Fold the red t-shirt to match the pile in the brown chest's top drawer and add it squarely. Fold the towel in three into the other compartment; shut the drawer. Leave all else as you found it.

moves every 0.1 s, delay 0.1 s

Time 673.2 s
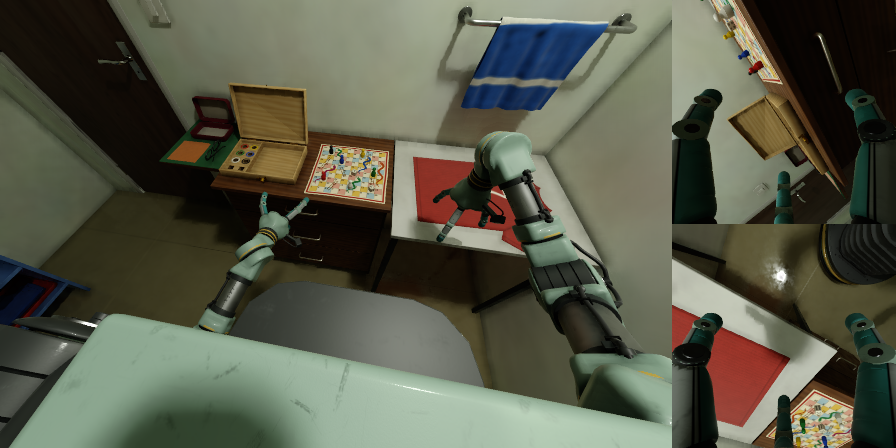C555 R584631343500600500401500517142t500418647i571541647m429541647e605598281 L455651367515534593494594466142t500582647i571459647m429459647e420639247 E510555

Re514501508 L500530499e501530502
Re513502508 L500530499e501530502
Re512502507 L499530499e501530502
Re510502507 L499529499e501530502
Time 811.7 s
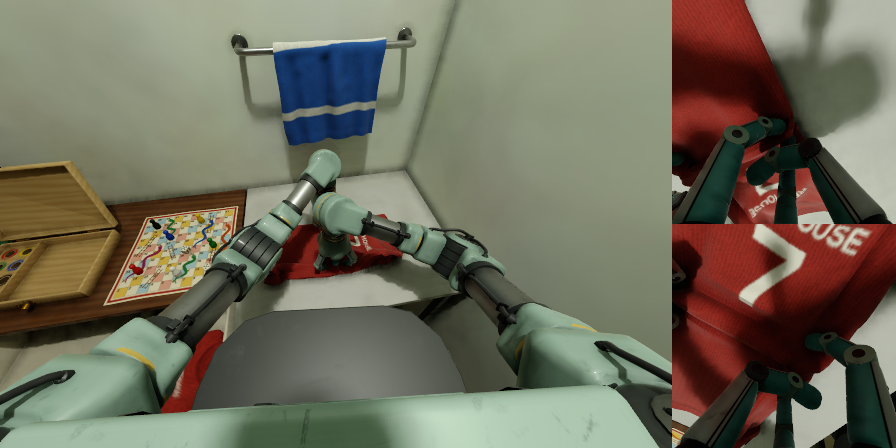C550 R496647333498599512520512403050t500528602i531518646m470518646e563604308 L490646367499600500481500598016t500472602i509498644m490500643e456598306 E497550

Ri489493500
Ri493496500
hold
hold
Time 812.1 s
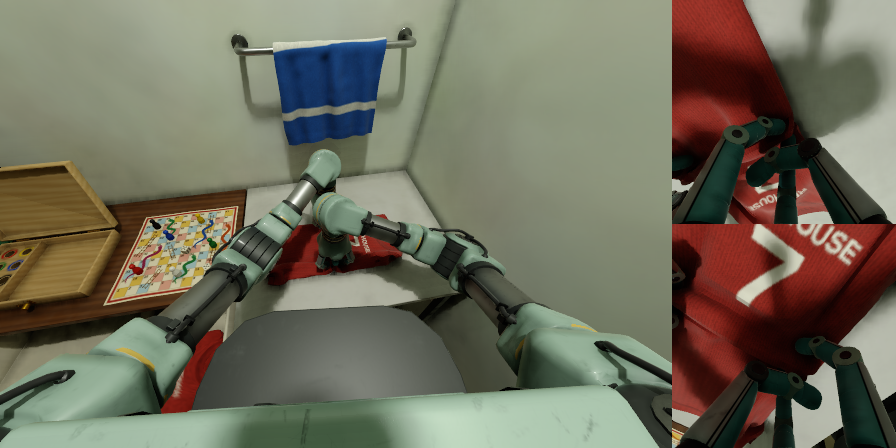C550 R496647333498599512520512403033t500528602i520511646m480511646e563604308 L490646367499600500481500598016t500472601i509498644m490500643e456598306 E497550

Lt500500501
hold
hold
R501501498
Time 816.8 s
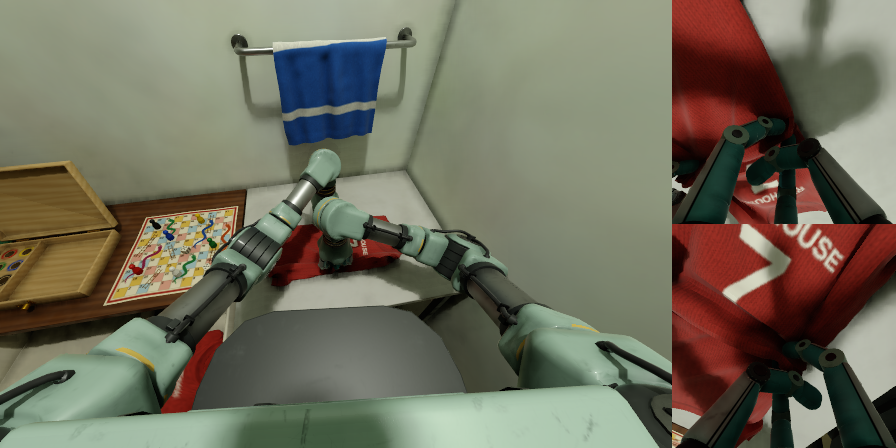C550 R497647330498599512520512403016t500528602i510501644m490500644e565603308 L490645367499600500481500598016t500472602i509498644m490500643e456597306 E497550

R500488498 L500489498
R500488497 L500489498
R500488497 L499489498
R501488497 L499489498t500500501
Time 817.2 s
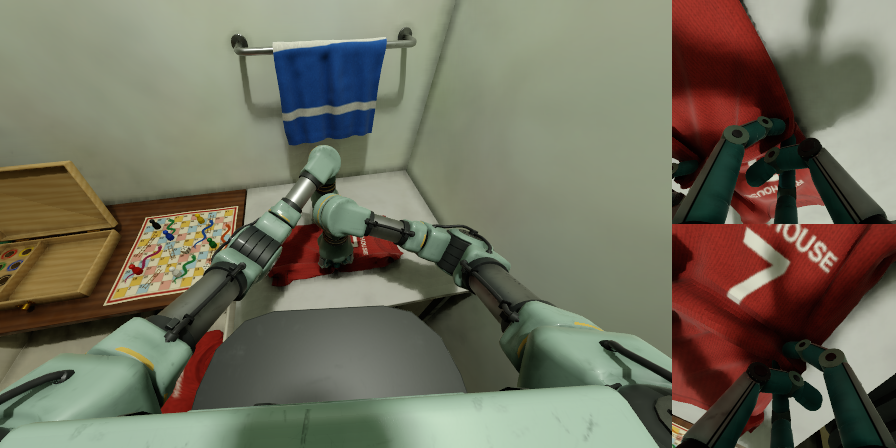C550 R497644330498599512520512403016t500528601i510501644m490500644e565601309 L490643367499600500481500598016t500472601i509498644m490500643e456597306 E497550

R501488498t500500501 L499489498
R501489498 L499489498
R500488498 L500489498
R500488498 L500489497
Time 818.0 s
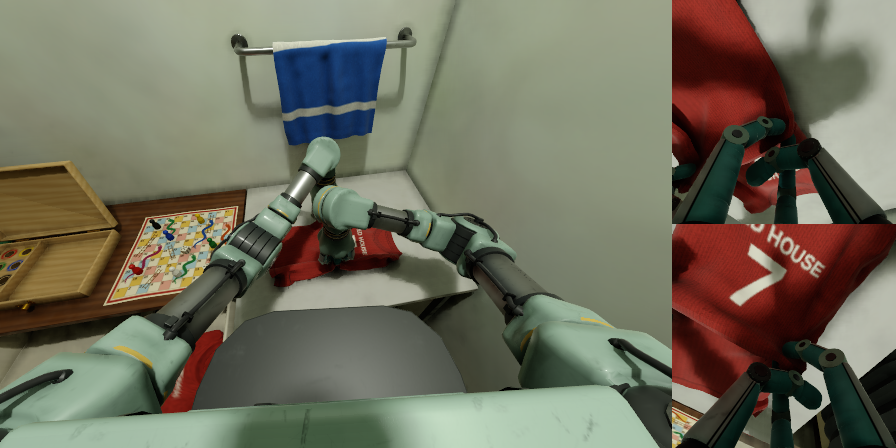C550 R498638329498599512519513403016t500528602i510501644m490500644e566595313 L490637367499600500481500598016t500472601i509498644m490500643e456595307 E497550

Lt500500501
hold
Rt500500501
hold
R499497499 L499497498
R499493499e498499498 L499493498e501493501
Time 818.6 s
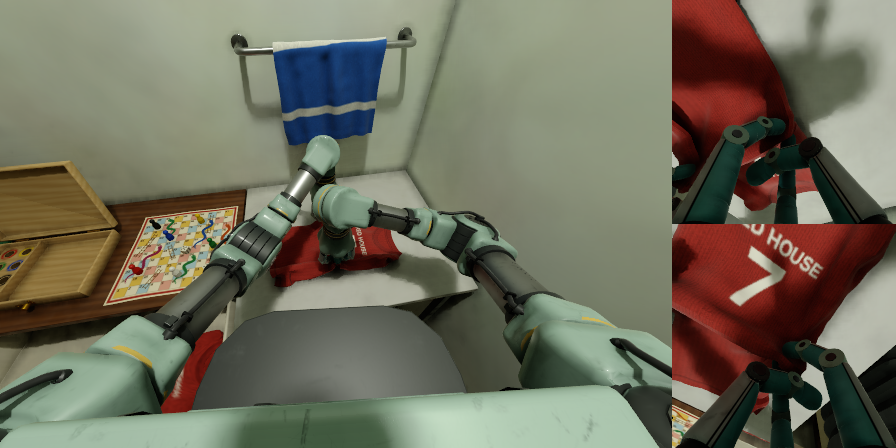C550 R498637329498599512520512403016t500528602i510501644m490500644e566595313 L490637366499600500481500598016t500472602i509498644m490500643e456595307 E497550

R500486499e499492498 L499486498t500500499e501486501
R500478499t500500499e499484498 L500478498e501478501
R500471499e500475500 L500470497e501472501
R500466499e500469501 L500465497e501468502
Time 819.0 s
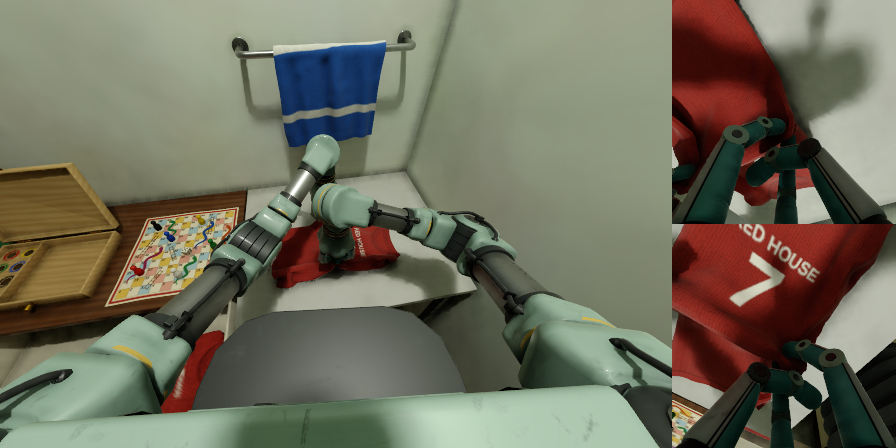C550 R498637329498599512520512403016t500528602i510501644m490500644e566594313 L490636367499600500481500598016t500472601i509498644m490500643e457594307 E497550

R500465499e500467502 L499464497e501467502
R499466499e499469501 L499465498t500500501e500467502
R499469499t500500501e499472500 L499469498e500469501
R499470499e499473499 L499469498e500469501
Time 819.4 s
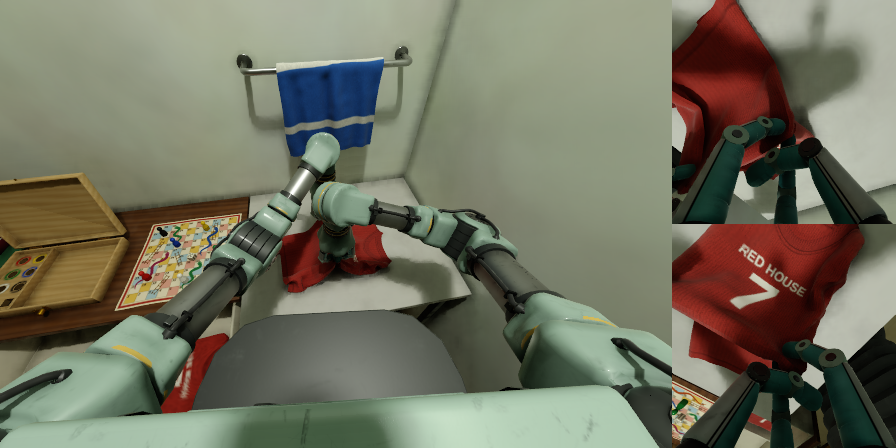C550 R498635329498599512520512403016t500528601i510501644m490500644e566592313 L490635366499600500481500598016t500472602i509498644m490500643e457593307 E497550

R500470499e499473499 L499469497e501469501
R500469499e500472499 L499468497e501469501
R500470498e500473499 L500470497t500500499e501469501
R500470498t500500499e500473499 L500470497e501469501
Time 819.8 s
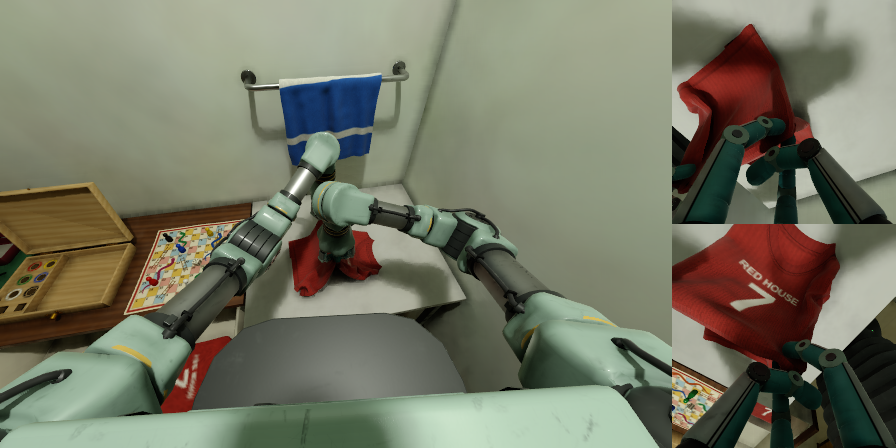C550 R498635329498599512520512403016t500528602i510501644m490500644e566592313 L490635366499600500481500598016t500472602i509498644m490500643e457593307 E497550

R499471498e499473499 L499471498t500500499e500469501
R499470499e499473499 L499469498e500469501
R499471499e499474498 L499471498t500500501e500470501
R500471499e499474498 L499470497e500470501
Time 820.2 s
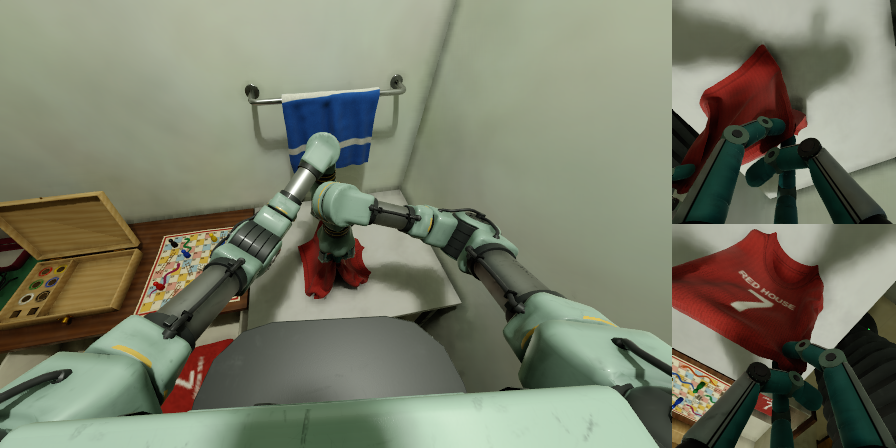C550 R498635329498599512520512403016t500528601i510501644m490500644e566592313 L490635366499600500481500598016t500472601i509498644m490500643e457593307 E497550

R500471499t500500501e499474498 L499471497e500470501
R500473499e499476497 L499473497e500470500
R500478499e499481496 L499477497e501472500
R499485498 L499484497e501480500
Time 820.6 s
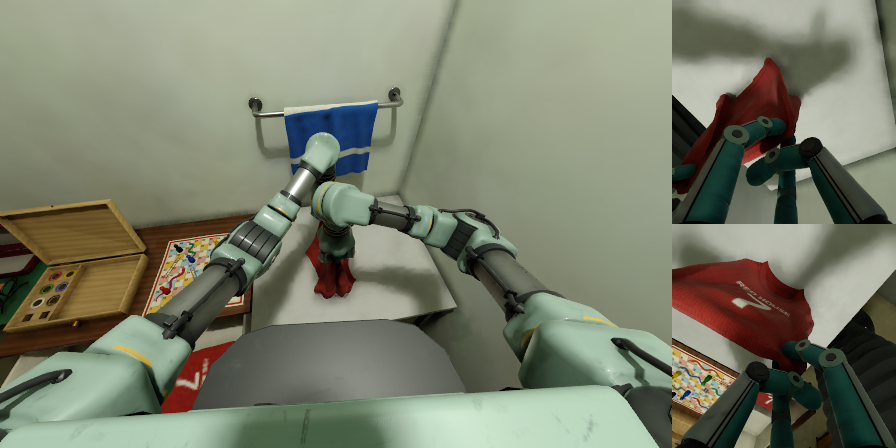C550 R498636329498599512520512403016t500528602i510501644m490500644e566593313 L490635366499600500481500598016t500472602i509498644m490500643e457594307 E497550

R499492498 Lt500500499
Rt500500499
hold
hold
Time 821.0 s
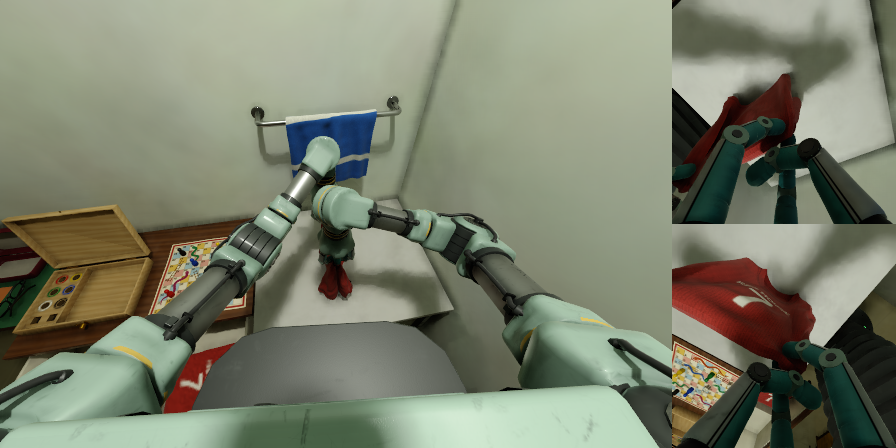C550 R498638329498599512520512403016t500528602i510501644m490500644e566596312 L490637366499600500481500598016t500472601i509498644m490500643e457596306 E497550

hold
Lt500500501
Rt500500501
hold
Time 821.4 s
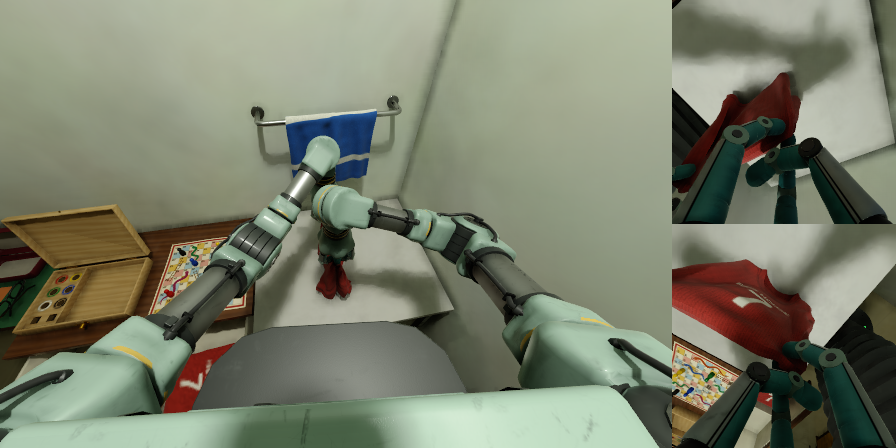C550 R497637329498599512520512403016t500528601i510501644m490500644e566596312 L490637366499600500481500598016t500472602i509498644m490500643e457596306 E497550

hold
hold
Lt500500499
R500496499t500500499 L499496498
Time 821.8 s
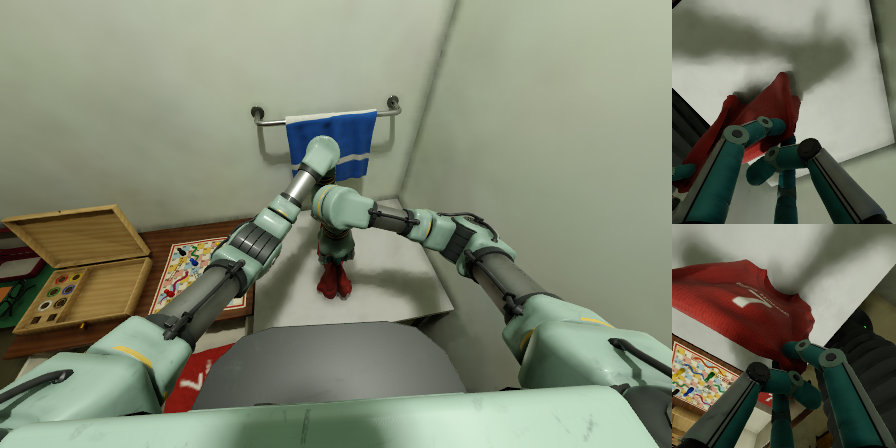C550 R497637329498599512520512403016t500528602i510501644m490500644e566595312 L490637366499600500481500598016t500472602i509498644m490500643e457596306 E497550

R500492499 L499491498t500500499
R500487499 L499487498e496491505
R500484499 L500483498t500500501e494488507
R499482498 L499482498e492486508
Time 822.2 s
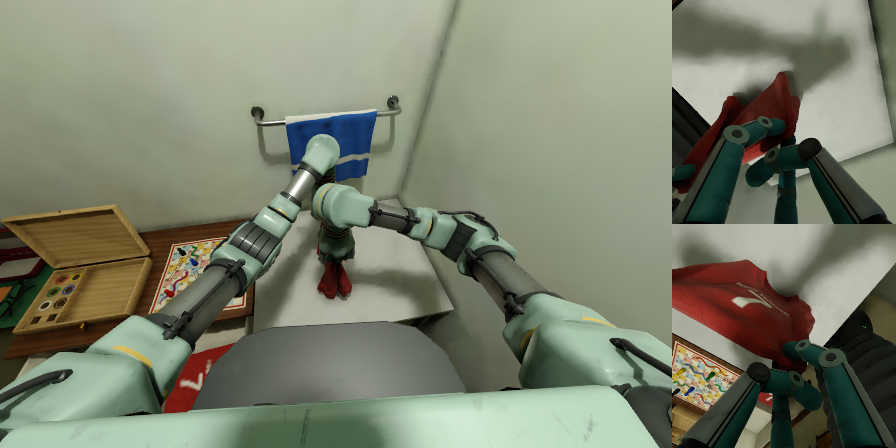C550 R498635329498599512520512403016t500528601i510501644m490500644e566593313 L490635366499600500481500598016t500472601i509498644m490500643e456594307 E497550

R499482498t500500501 L499481497e493486508
R499482498 L499481497e493486508
R500482499 L499481497e493486507
R500482499 L499482497e493485507
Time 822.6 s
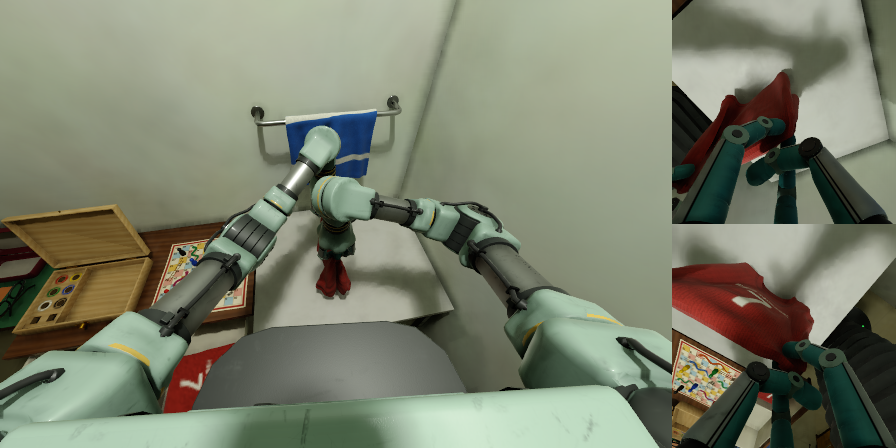C550 R498630329498599512520512403016t500528602i510501644m490500644e566588316 L490630366499600500481500598016t500472602i509498644m490500643e453590309 E497550

R500482499 L499481498t500500499e493484507
R499483498t500500499 L499483497e494485507
L499487498
hold
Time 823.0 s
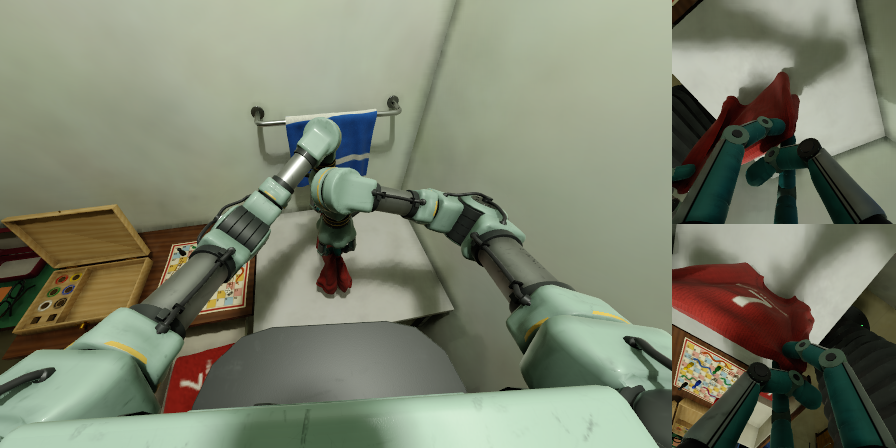C550 R498626329498599512520513403016t500528602i510501644m490500644e566584317 L490625366499600500481500598016t500472601i509498644m490500643e450587311 E497550

hold
Lt500500501
R500498499t500500501
hold
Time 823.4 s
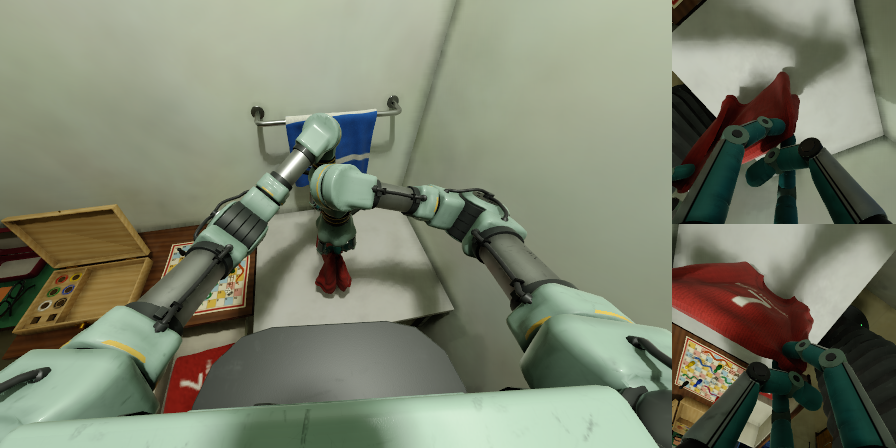C550 R497625329498599512520512403016t500528601i510501644m490500644e566583317 L490624366499600500481500598016t500472602i509498644m490500643e450586312 E497550

hold
hold
L500498496t500500499
Rt500500499
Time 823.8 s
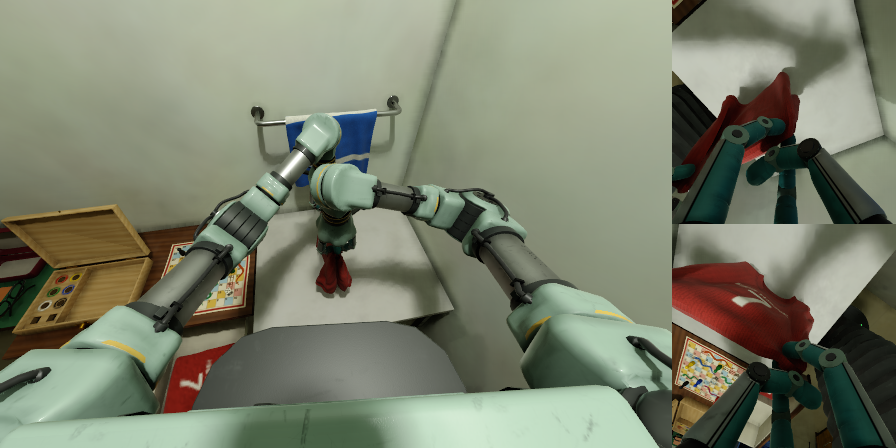C550 R498625329498599512520512403016t500528602i510501644m490500644e566583317 L490624366499600500481500598016t500472602i509498644m490500643e450586312 E497550

hold
hold
hold
L499497498t500500501
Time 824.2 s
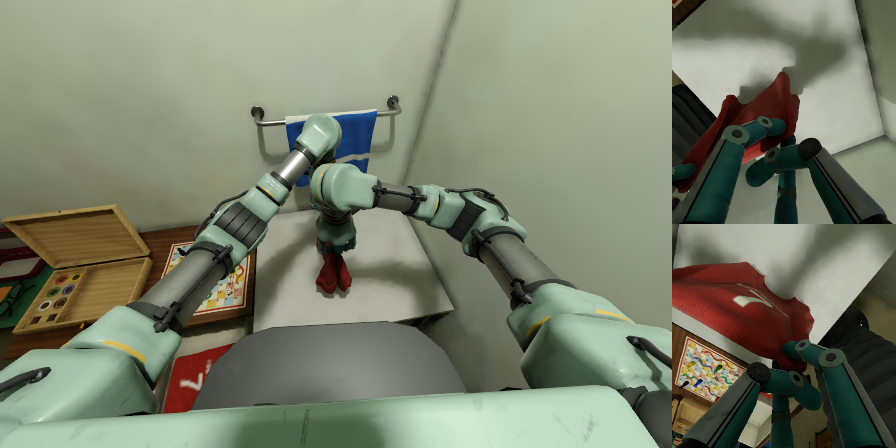C550 R498625329498599512520512403016t500528601i510501644m490500644e566583317 L490624366499600500481500598016t500472601i509498644m490500643e450586312 E497550

Rt500500501
hold
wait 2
Lt500500499
Rt500500499
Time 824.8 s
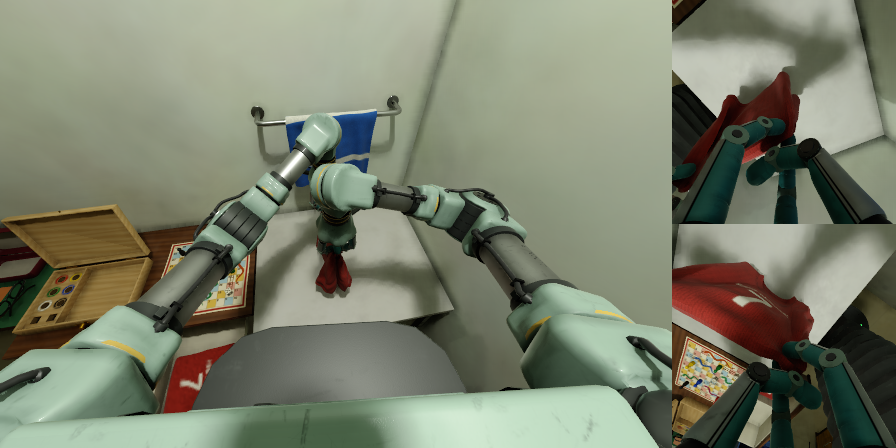C550 R498625329498599512520512403016t500528602i510501644m490500644e566583317 L490624366499600500481500598016t500472602i509498644m490500643e450586312 E497550

Lt500500499 B498501500
B492505500
Lt500500501 B483511500
B472517500
